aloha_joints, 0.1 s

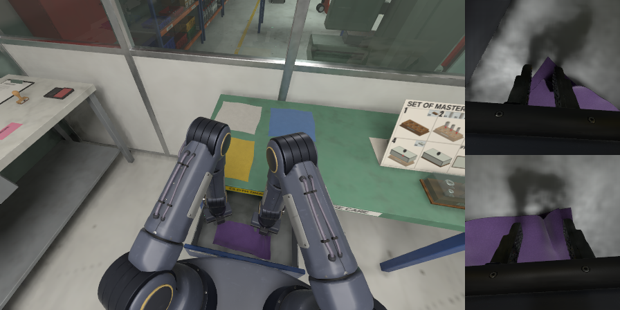R joints -31 78 -20 109 24 2 10, 361 -66 715, 0 0 -100, -14 -99 0, 51. L joints -19 75 -21 110 29 1 14, 373 133 709, 0 1 -100, 50 -87 -1, 26. Torso joints 577. Base. Head 10 50. Camera 50 13 1587, 63 11 -77, 17 -98 0
[-0.338, 1.317, -0.365, 1.918, 0.505, 0.010, 0.245, 0.23, -0.535, 1.366, -0.341, 1.900, 0.415, 0.043, 0.166, 0.46, 0.577, 0.000, 0.000, 0.000, 0.174, 0.873]

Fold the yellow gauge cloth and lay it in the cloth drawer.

[-0.319, 1.261, -0.375, 1.961, 0.485, 0.012, 0.227, 0.23, -0.565, 1.311, -0.358, 1.934, 0.416, 0.074, 0.171, 0.46, 0.577, 0.000, 0.000, 0.000, 0.174, 0.873]
